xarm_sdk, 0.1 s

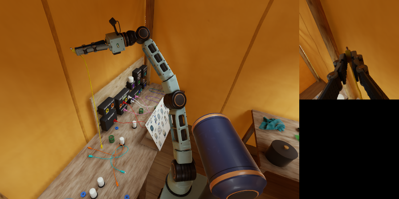R 576 -23 932, 68 72 -15, 73 -68 0, 12. Base. Camera 57 454 1184, 29 -73 -61, -91 -40 5
arm.set_servo_cartesian([575.8, -22.9, 931.9, 178.8, -81.1, 48.1])
arm.set_gripper_position(72)
base.move(0.0, 0.0, 0.0)

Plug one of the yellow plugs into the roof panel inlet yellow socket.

arm.set_servo_cartesian([575.7, -22.9, 932.0, 178.8, -81.1, 48.1])
arm.set_gripper_position(0)
base.move(-0.1, -0.1, 0.0)
